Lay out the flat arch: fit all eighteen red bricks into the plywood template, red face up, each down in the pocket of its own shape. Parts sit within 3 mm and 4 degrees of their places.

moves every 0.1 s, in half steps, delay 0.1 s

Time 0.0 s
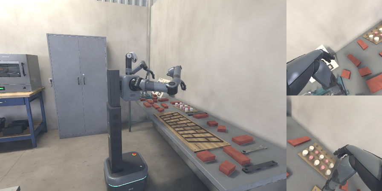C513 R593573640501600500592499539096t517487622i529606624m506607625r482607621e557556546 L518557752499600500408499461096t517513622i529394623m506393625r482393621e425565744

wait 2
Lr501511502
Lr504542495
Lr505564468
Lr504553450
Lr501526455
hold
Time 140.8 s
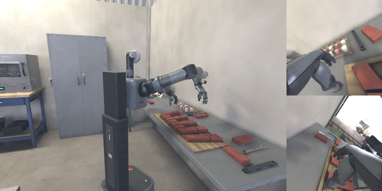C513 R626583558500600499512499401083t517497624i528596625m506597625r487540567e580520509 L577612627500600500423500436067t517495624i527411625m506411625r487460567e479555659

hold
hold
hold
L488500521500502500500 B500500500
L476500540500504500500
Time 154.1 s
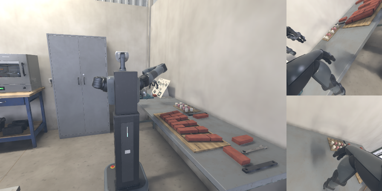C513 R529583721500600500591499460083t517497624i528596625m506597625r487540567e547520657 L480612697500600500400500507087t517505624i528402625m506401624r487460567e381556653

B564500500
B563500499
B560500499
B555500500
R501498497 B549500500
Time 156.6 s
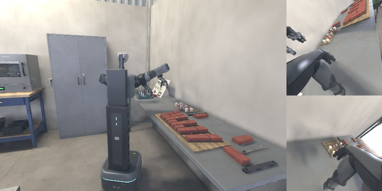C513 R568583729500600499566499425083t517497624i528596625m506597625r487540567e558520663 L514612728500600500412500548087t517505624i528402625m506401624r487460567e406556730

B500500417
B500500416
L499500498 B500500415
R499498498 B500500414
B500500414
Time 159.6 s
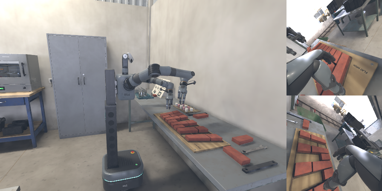C513 R584583552499600500459499409083t517497624i528596625m506597625r487540567e519520535 L560610601500600500507500600087t517505624i528402625m506401624r487460567e516555700

L499440566500470500500
L500458593500458500500e465454596
L502478611501448502500
L503492620501444502500
L501500620501442502500
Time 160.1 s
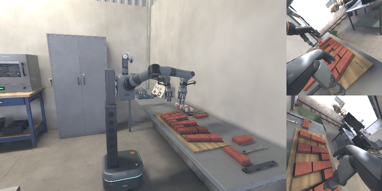C513 R584583553499600500459499409083t517497624i528596625m506597625r487540567e519521535 L561597621500600500476500597087t517505624i528402625m506401624r487460567e509544720

R499500498 L501502620500442500500
L503500620500442500500
L503500621501442502500e427486565
L502500622501442502500e428488554
L501502620501442502500e426490549
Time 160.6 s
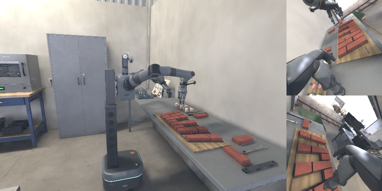C513 R584583552499600500459499409083t517497624i528596625m506597625r487540567e519520535 L561597654500600500429501570087t517505624i528402625m506401624r487460567e490540744

L501502620501442502500
L499500621502442499500
L497500621502442499500
L495500622501442502500
L495500622501442502500
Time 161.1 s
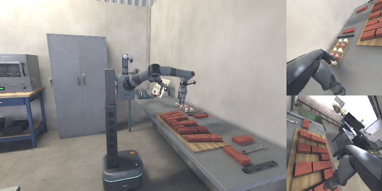C513 R584583552499600500459499409083t517497624i528596625m506597625r487540567e519520535 L561597687500600500402501522087t517505624i528402625m506401624r487460567e470539755

L493500621500442500500e445488512
R501500502 L491500622500442500500e452486508
L489498622503442501500
L487500623503442501500
R499500498 L486500621500442500500
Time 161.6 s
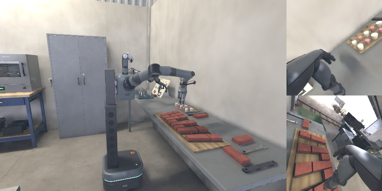C513 R584583553499600500459499409083t517497624i528596625m506597625r487540567e520520535 L559597721500600500405500468087t517505624i528402625m506401624r487460567e455536758

L484500622500442500500
L482500620501442502500
L480500621501440502500
L479502619501442502500
L479500619502442499500e504498499
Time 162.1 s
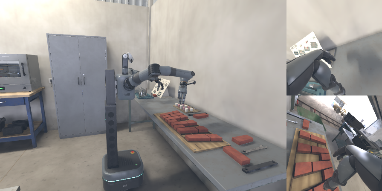C513 R583583552499600500459499409083t517497624i528596625m506597625r487540567e519520535 L554597754500600499437499422087t517505624i528402625m506401624r487460567e449536758

L478500622502442499500e510498499
L477498620501442502500e519506500
L477500618501442502500e527508499
L477502620502442499500
L479504617502444499500
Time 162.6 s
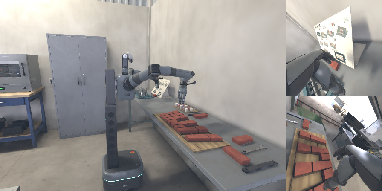C513 R583583552499600500459499409083t517497624i528596625m506597625r487540567e519520535 L547597787500600499488499401087t517505624i528402625m506401624r487460567e453537758

L477508613501446502500
L481522599500452500500
L485538585500458500500
L488554563503468501500
L495564540503480501500
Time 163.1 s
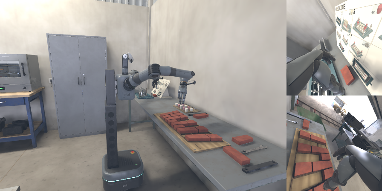C513 R584583552499600500459499409083t517497624i528596625m506597625r487540567e519520535 L541601816500600499535499406087t517505624i528402625m506401624r487460567e466544757

L498568520e529528492
L500566506502498499500
L500560500
L500550500
L502530499
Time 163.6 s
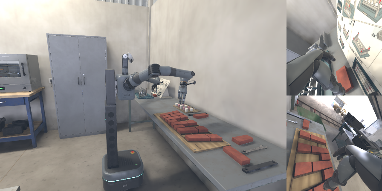C513 R584583552499600500459499409083t517497624i528596625m506597625r487540567e519520535 L540618822500600500544500410087t517505624i528402625m506401624r487460567e473552755

hold
R500500500 L497500499
L497500499
L499502498t500498500i500502500m500502500
L504518492t500495501i500503501m500503500
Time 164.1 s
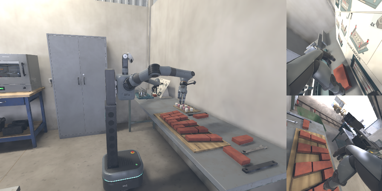C513 R584583552499600500459499409083t517497624i528596625m506597625r487540567e519520535 L540622822500600500544500410087t517505624i528402625m506401624r487460567e473554755

L506532485t500498500i500502500
L504536488t500494500i499507500m500507500
L502532493t500490499i499510499m500511500
L497518499t500495500i500502500m500501500
L500506500499500498500t500496500i500500501m500501500r500500499
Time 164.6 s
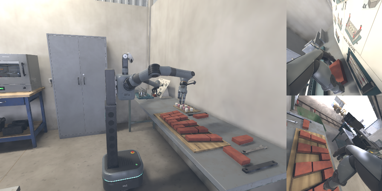C513 R584583553499600500459499409083t517497624i528596625m506597625r487540567e519520535 L541630820500600500544500410073t517498624i528409625m506409624r487460567e474557754

Lt500488501i500503501m500504500r500500497
Lt501481501i499509501m500509500
L499496503r500500497
L497472503t501480499i499511500m500511499r500500497
L498444501r500500497
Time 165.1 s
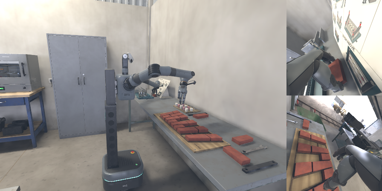C513 R584583552499600500459499409083t517497624i528596625m506597625r487540567e519520535 L541630819500600500544500410069t517495624i528409625m506409625r487460564e474557754

Re500498500 L500420500m500512499r500500497e489460506
L499410498m500511499r500500497e489458504
L501406497e488462502
R499500498 L501410496r500499497e494466502
L506408492e497466499
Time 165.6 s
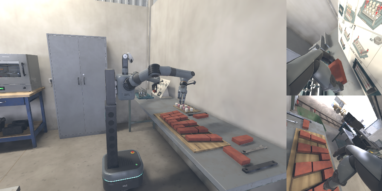C513 R584583552499600500459499409083t517497624i528596625m506597625r487540567e519520535 L541610820501600500544500410069t516496624i527410625m506410625r487460559e470548755

L514412478501502502500e501470496
L530430452501504502500t502480499r500499499e508476493
L546448425500506500500e516482492
L561470407500508500500e525488487
L567486399500510500500e533494485
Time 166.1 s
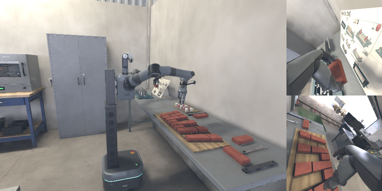C513 R583583553499600499459499409083t517497624i528596625m506597625r487540567e519520535 L547590810500600500542500409069t517496624i527410625m506410625r487458557e471540754

L569496394498510501500e544500481
L568498396498510501500e549504477
L562498403500508500500e550502474
R498500501 L555498414500508500500e542498473
L541498435500506500500
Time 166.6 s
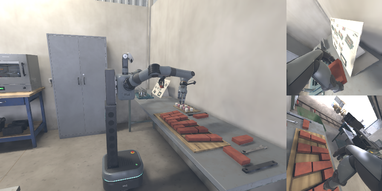C513 R584583552499600499459499409083t517497624i528596625m506597625r487540567e519520535 L566589782500600500534500406069t517496624i527410625m506410625r487458557e482540749

L528498457500504500500
L514498478
hold
hold
R500500500
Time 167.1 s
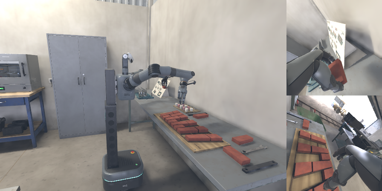C513 R584583553499600500459499409083t517497624i528596625m506597625r487540567e519520535 L573589772500600500531500405069t517496624i527410625m506410625r487458557e488540745

hold
hold
R499500498 L501498497
L501498496
hold
hold
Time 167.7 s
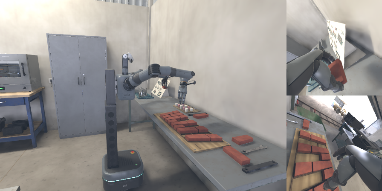C513 R584583553499600500459499409083t517497624i528596625m506597625r487540567e519520535 L573589772500600500531500405069t517496624i527410625m506410625r487458557e488540745

hold
L498498501 B500500498
B500500493
B500500486
R500500500 B500500479
R499500496 B500500472
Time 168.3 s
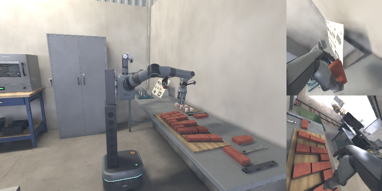C513 R582583550499600499457499410083t517497624i528596625m506597625r487540567e518520533 L575589769500600500529500404069t517496624i527410625m506410625r487458557e490540744

L501498497 B500500465
L501498497 B500500459
B500500454
L499496498 B500500449
R497500499 L499496498 B500500443
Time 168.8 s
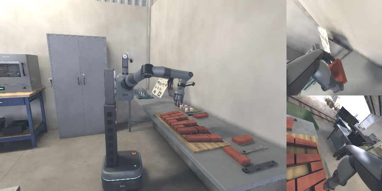C513 R570583531499600500445499416083t517497624i528596625m506597625r487540567e504520523 L593589749500600500516500401069t517496624i527410625m506410625r487458557e505540736

B500500438
L499498496 B500500433
B500500430
L499498498 B500500425
R497498499 B500500421
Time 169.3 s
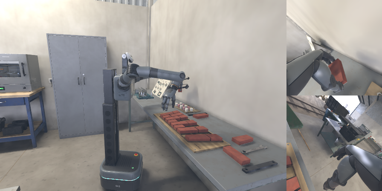C513 R543583503499600500427499431083t517497624i528596625m506597625r487540567e477520511 L617589709500600500492500400069t517496624i527410625m506410625r487458557e529540717

B500500419
R497500499 B500500418
L497496499500502500500 B500500416
B500500415
B500500414
